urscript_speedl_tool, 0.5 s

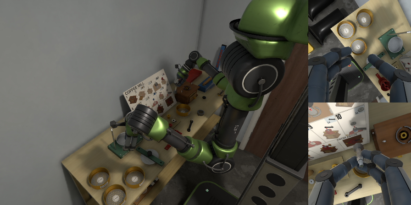R 167 742 1142, -19 95 25, 79 -1 61, 0, tips 0 -10 144, 12 11 147, -12 1 144. L -115 609 505, -29 95 6, -15 -10 98, 30, tips 0 24 146, 12 -23 147, -12 -23 147. Base. Camera 1765, 0 62 78, 100 1 0

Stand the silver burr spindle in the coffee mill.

speedl(in_tool([0.067, 0.219, 0.025, -0.11, -0.39, 0.04]), a=5) # right
rq_move(255) # right
set_thumb([0.000, 0.000, 0.000]) # right
set_index([0.000, 0.000, 0.000]) # right
set_middle([0.000, 0.000, 0.000]) # right
speedl(in_tool([0.000, 0.001, 0.000, 0.00, 0.00, 0.00]), a=5) # left
rq_move(194) # left
set_thumb([0.000, 0.000, 0.000]) # left
set_index([0.000, 0.000, 0.000]) # left
set_middle([0.000, 0.000, 0.000]) # left
set_base([0.000, 0.000, 0.000])
